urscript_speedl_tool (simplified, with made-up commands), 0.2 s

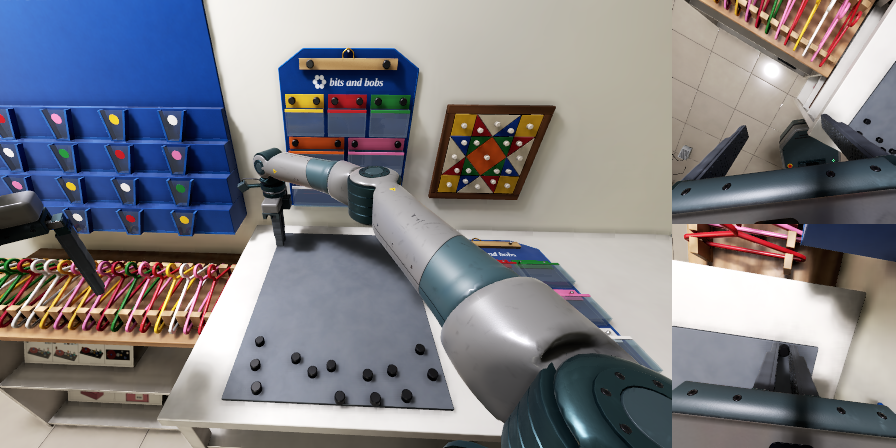R -177 521 703, 0 100 0, 3 0 100, 18. L -445 325 272, 0 100 0, 82 0 57, 128. Base. Head -35 33. Camera 1343, 0 55 84, 100 0 0

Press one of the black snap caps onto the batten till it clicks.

right: speedl(in_tool([-0.001, -0.008, -0.085, 0.00, 0.00, 0.00]), a=5)
right: rq_move(255)
left: speedl(in_tool([0.000, 0.000, 0.000, 0.00, 0.00, 0.00]), a=5)
left: rq_move(0)
set_base([0.000, 0.000, 0.00])
set_head([0.00, 0.00])
